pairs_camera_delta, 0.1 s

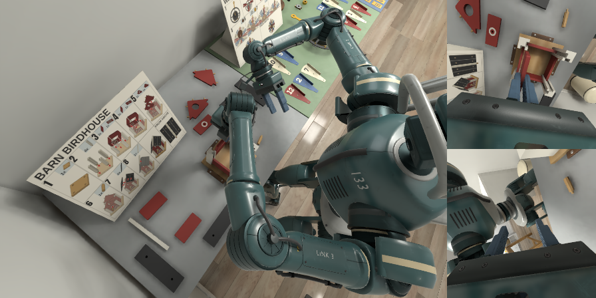R 197 -142 765, 47 84 27, -40 -8 91, 59. L 6 -41 709, -15 30 94, 80 60 -6, 7. Base. Camera 819, 10 -37 -92

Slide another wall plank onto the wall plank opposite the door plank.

R: position x=+19 y=-13 z=+12 rotation rx=+0.1 ry=+0.0 rz=-0.3 | L: position x=-9 y=-8 z=+9 rotation rx=-3.3 ry=+2.5 rz=-0.3 grip=-7 | base forward=+0 left=+0 turn_left=+0.0
